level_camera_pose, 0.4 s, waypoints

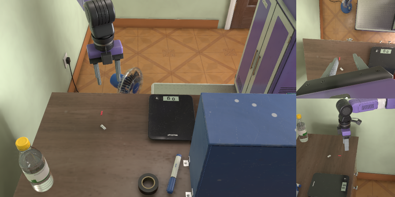R -137 673 758, 1 100 1, 96 -1 26, 57. Camera 1563, 0 71 70, 100 0 0
R466668439501600501596499526057

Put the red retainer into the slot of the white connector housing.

R461683429500600500556499583042
